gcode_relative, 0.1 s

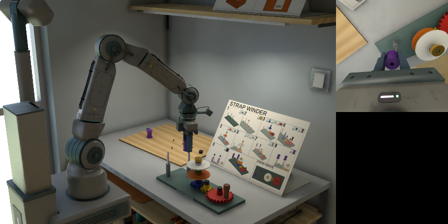R 462 -105 138, 0 0 -100, -38 -93 0, 31. Base. Camera -577 -1307 793, 59 75 -30, 79 -62 -1

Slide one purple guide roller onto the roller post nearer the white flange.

G91 G1 X0.3 Y-2.0 Z-0.4 A0.0 B0.0 C0.0 S26.2
